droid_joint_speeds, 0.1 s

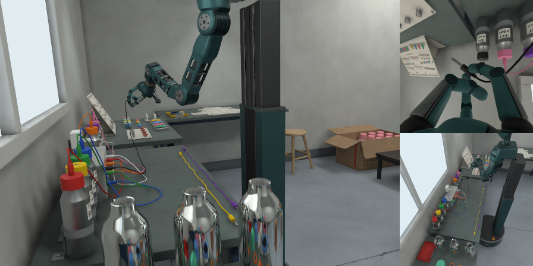R joints 60 26 98 -15 -83 -82, 400 -492 278, 69 -37 -62, 67 64 37, 21, tips 0 29 106, 11 7 151, -12 7 151. Torso joints 763. Base. Camera 497 1277 447, -25 -95 -20, -96 26 -5

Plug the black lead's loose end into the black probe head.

[-0.15, 0.55, -0.82, 0.60, -0.33, 1.20, 0.96, 0.000, 0.000, 0.000, 0.000, 0.000, 0.000, 0.000, 0.000, 0.000, 0.000, 0.000, 0.000, 0.00]
